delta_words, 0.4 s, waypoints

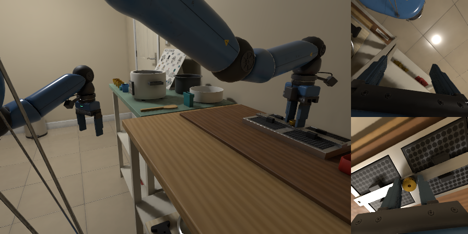R 394 233 648, 0 100 0, 19 0 -98, 37. L -347 331 800, 0 100 0, -85 0 52, 94. Base. Camera 1150, 0 32 95, 100 -1 0

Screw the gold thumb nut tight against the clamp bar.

R left 1 ccw 4 close 19 L right 0 B500500500
